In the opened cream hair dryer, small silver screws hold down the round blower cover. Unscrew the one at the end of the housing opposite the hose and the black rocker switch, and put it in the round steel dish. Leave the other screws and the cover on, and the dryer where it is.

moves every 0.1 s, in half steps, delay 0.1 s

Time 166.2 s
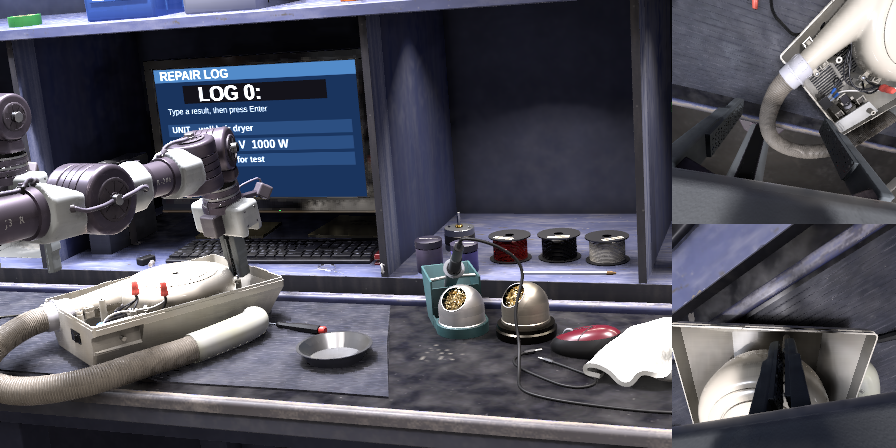C514 R448637699510599513579500438005e406579625 L369613665500600500592500462104e310516640

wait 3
R495494493
R495496493
hold
hold
R495498493500500500510
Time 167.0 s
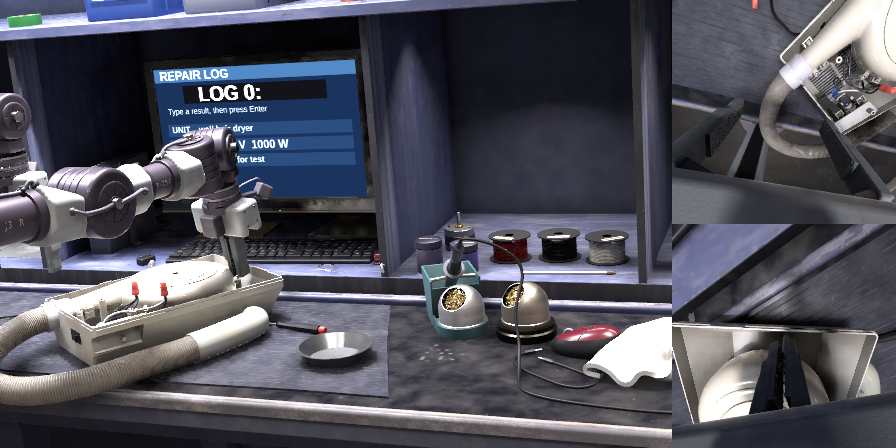C514 R448637699510599513578500438005e406580625 L369613664500600500592500462104e310516641

R495498493500500500505
hold
hold
R494496492501516497500
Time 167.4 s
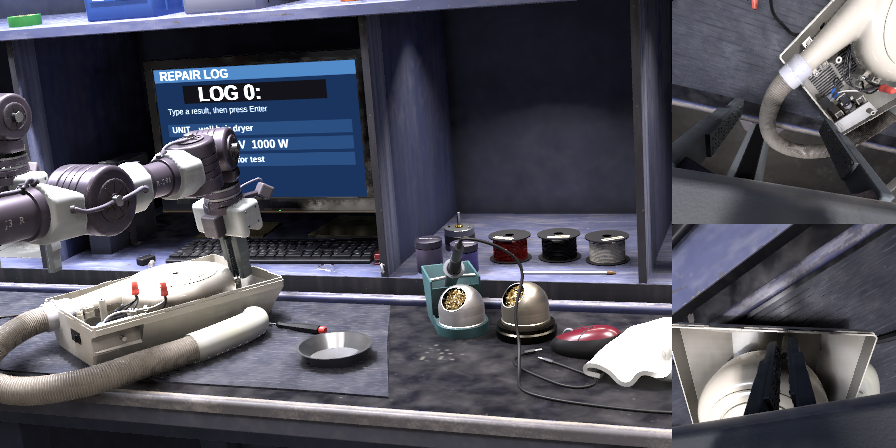C514 R449637699510599513578500438011e406579625 L369613665500600500592500462104e310516641

R496496491501548497500
R497498488503574497500
R497496488504584494500
R496498486505586491500
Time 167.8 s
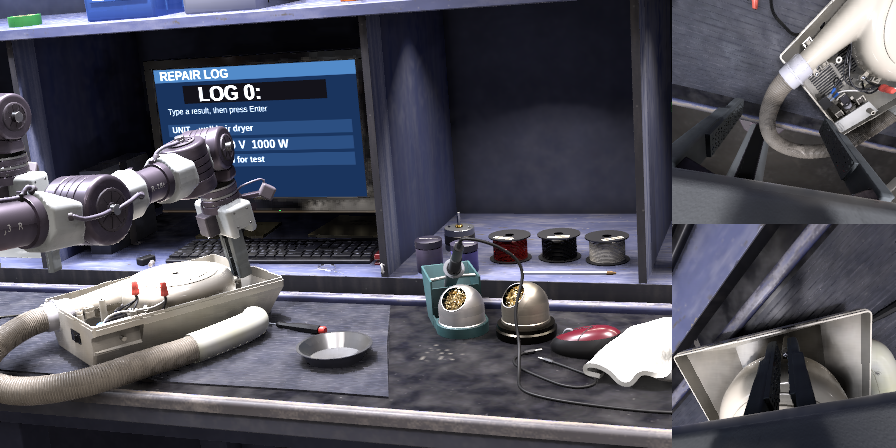C514 R449637698515598510552500415011e404583625 L369613665500600500592500462104e310516641

R497496488506586489500
R497496488506568489500
R498494490503536492500
hold
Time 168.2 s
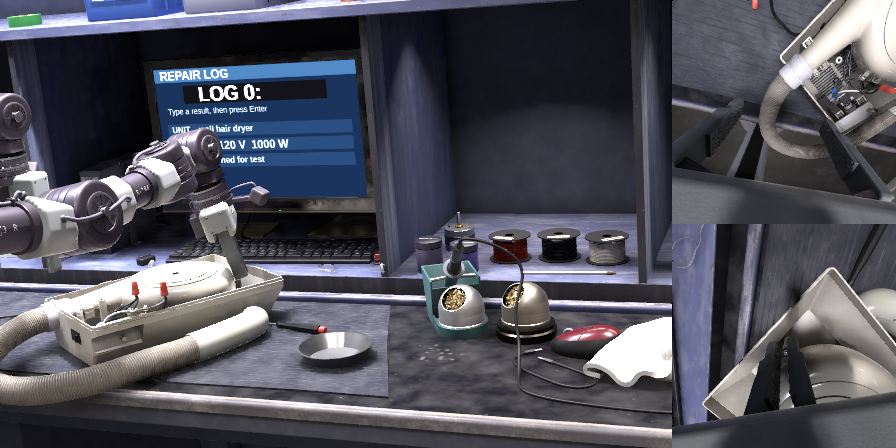C514 R449637697525597503503502400011e400586627 L369613665500600500592500462104e310516641

hold
hold
R493496494500498500489
hold
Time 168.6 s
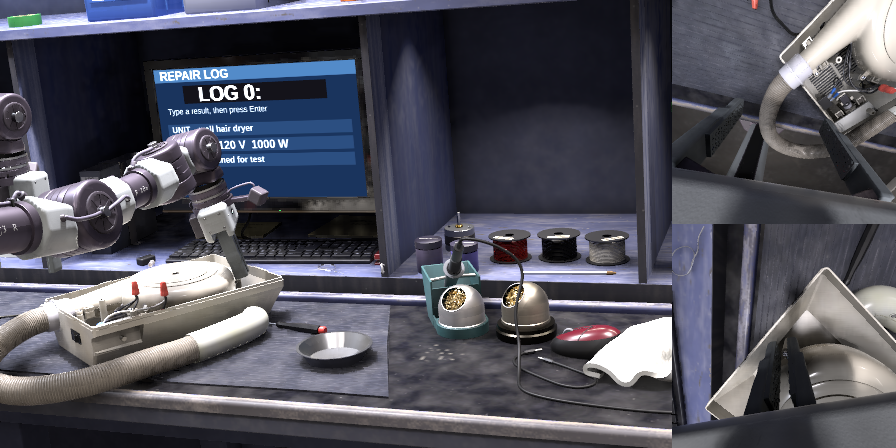C514 R450637697525597502501502400011e400586628 L369613664500600500592500462104e310516640

hold
hold
hold
R495498493
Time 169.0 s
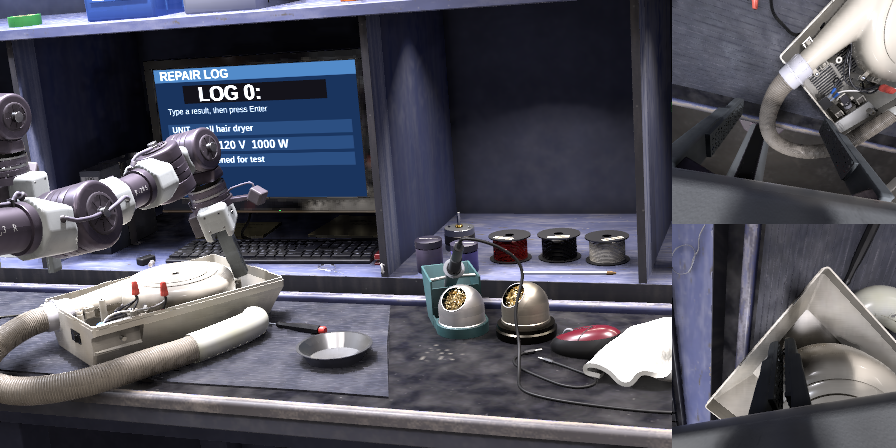C514 R449637697525597503502502400006e400587627 L369613665500600500592500462104e310516641

R496498495500496500500
R495498498498468505500
R493500499496436511500
R492500501494418511500
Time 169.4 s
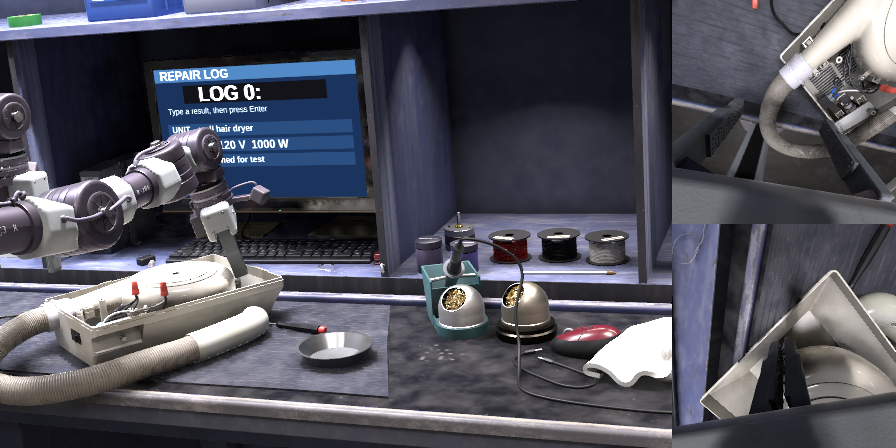C514 R449637697522597505516501401005e400586627 L369613664500600500592500462104e310516641

R492500501494414507500
R491500500495414504500
R491498500497420503500
R492498497499448503500
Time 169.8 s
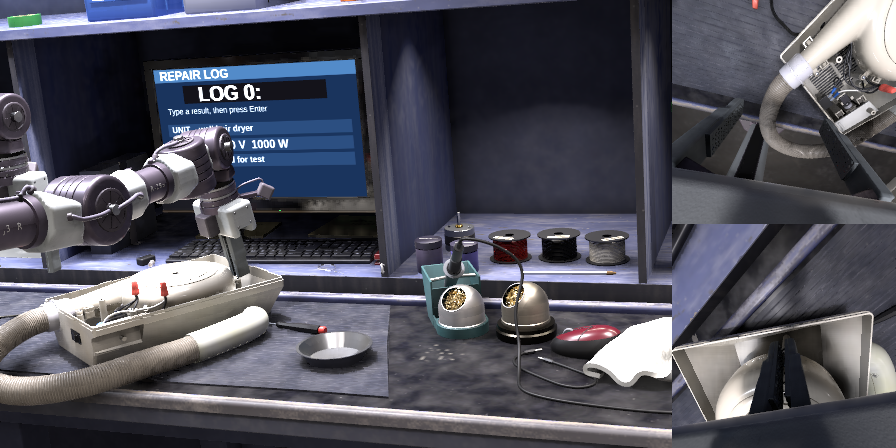C514 R448637698513599511567500426005e404583625 L369613664500600500592500462104e310516641

hold
hold
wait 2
R496496495
R496494495
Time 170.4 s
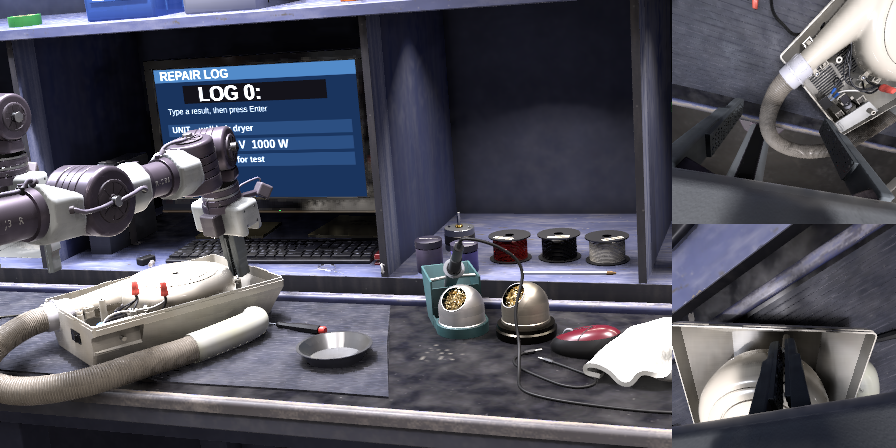C514 R448637699510599512578500438005e406580625 L369613664500600500592500462104e310516641

hold
R496494495
R496494495502498499500
hold
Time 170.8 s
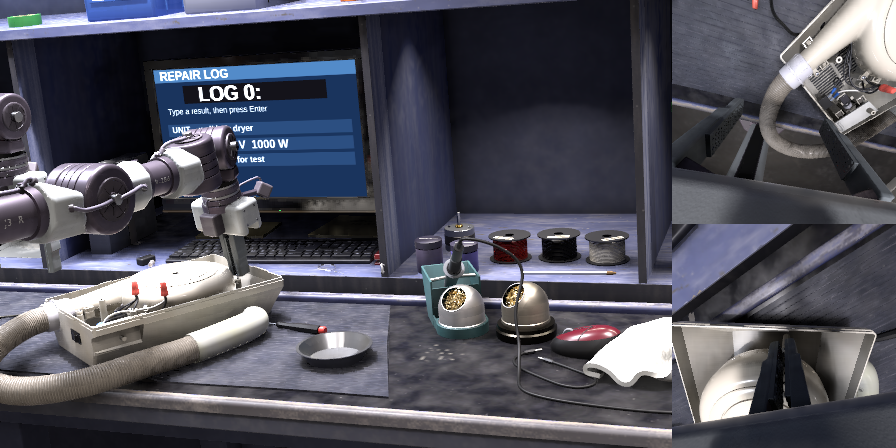C514 R448637699510599512578500438005e406579625 L369613664500600500592500462104e310516641

hold
hold
R495496493
R495492493
R495488493
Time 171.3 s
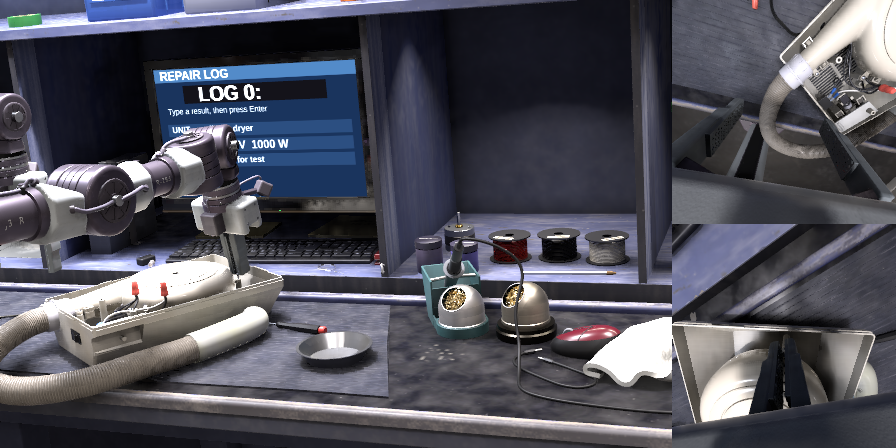C514 R448636699510599513579500439005e406579625 L369613665500600500592500462104e310516641

R495486493
hold
hold
hold
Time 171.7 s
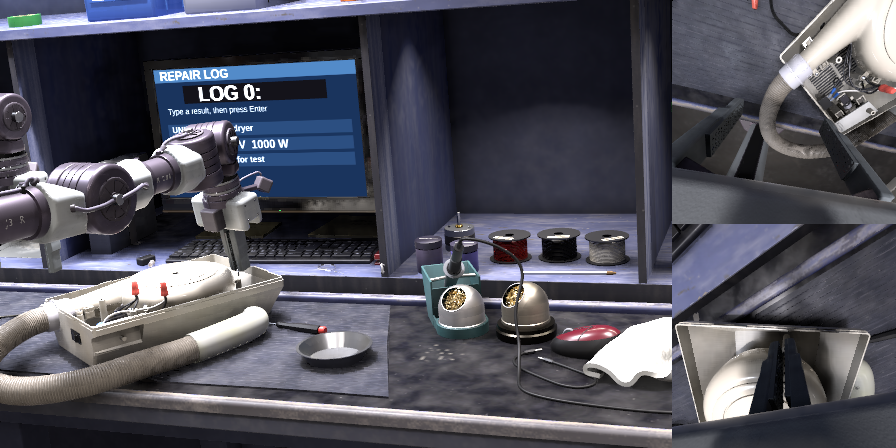C514 R449635699510599513579500438005e406579625 L369613665500600500592500462104e310516641

hold
R492498492
R492498491
hold
R492498492
hold
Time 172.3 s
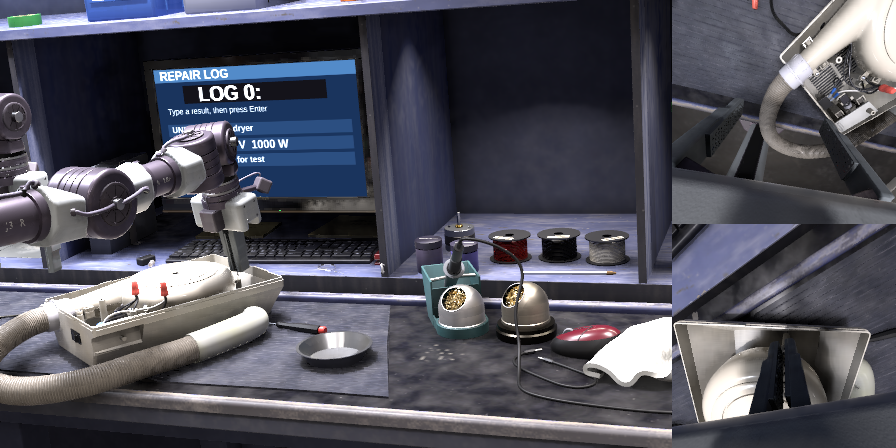C514 R448635699510599513579500438005e406580625 L369613665500600500592500462104e310516641

hold
R492486492
R494474492
R497456488498500501500
R503446481
R514444461494500502500
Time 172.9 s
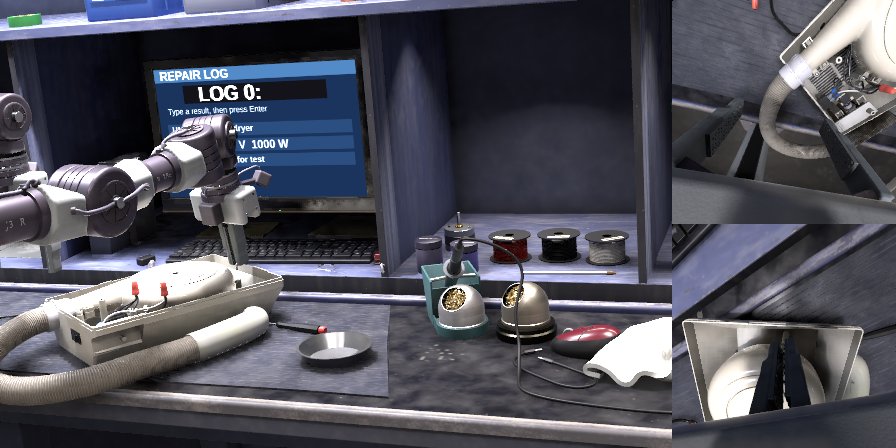C514 R448631698510599513579500438005e407578625 L369613665500600500592500462104e310516641

R528456438491500504500
R542472416486502508500
R549486402484502509500
R551498397484500509500
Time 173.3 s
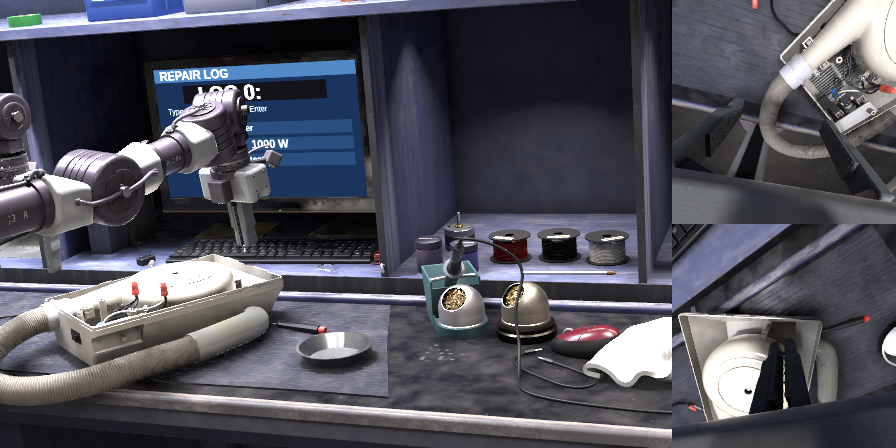C514 R455622689507600507579499438005e411574622 L369613665500600500592500462104e310516641

R550508395486500508500
R547514397486500508500e537520460
R547520397488500507500e537522460
R545526398488500507500
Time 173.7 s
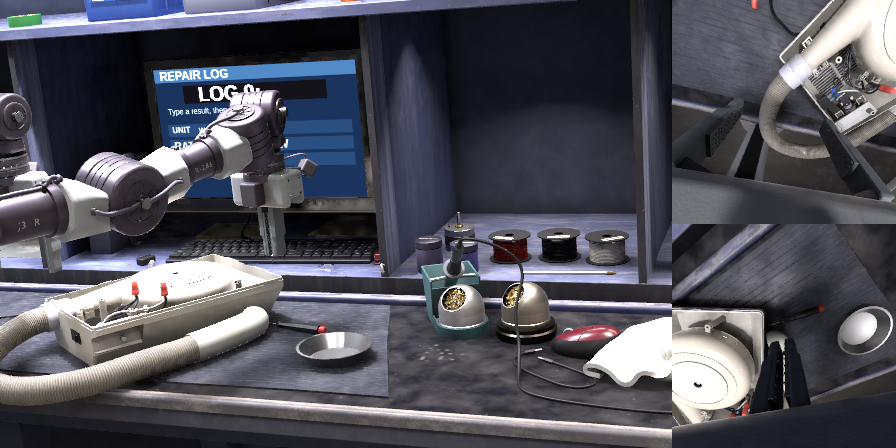C514 R466623669501600498578498438005e420577614 L369613664500600500592500462104e310516641

R543528398490500507500
R541530397491500504500
R539530400493500503500e533520451
R536532408493500503500e532510453
